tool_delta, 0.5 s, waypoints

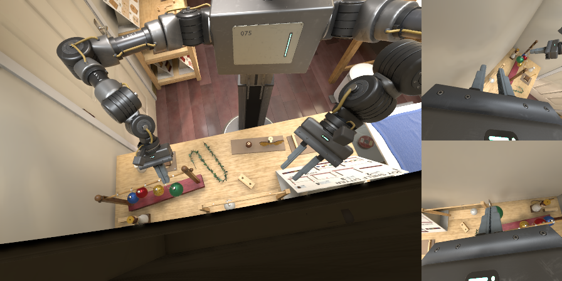R -251 664 136, 18 75 -64, -96 0 -26, 1. L 128 494 114, -63 58 -52, -64 0 77, 26. Base. Camera 1104, -13 92 38, 99 14 0

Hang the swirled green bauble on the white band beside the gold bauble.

R434578524502500498499 L500500500 B500500500
